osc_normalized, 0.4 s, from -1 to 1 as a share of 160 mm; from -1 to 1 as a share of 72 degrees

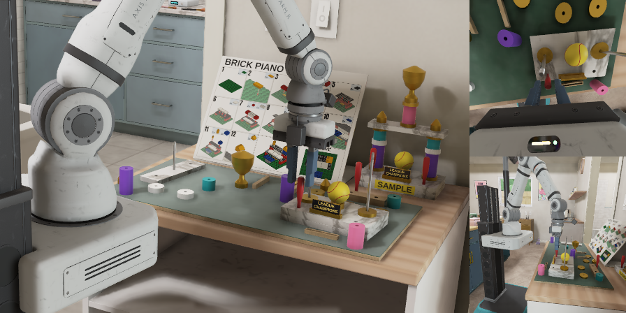R 471 -205 99, 1 0 -100, 7 -100 0, 28. Base. Camera -814 -917 568, 79 54 -28, 57 -82 5

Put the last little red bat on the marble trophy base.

[0.054, -0.005, 0.402, -0.001, -0.001, 0.021, 0.50, 0.000, 0.000, 0.000]
